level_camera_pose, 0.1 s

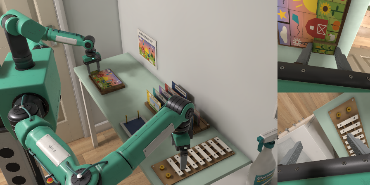R 97 784 737, 0 100 0, -15 0 99, 110. L -356 953 1664, 0 100 1, -89 0 -46, 54. Base. Camera 1004, -3 57 82, 100 6 0
R524696434500600500485500599110 L411738666500600501411500454054 B500500500

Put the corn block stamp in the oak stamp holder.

L411739666500600501411501454044
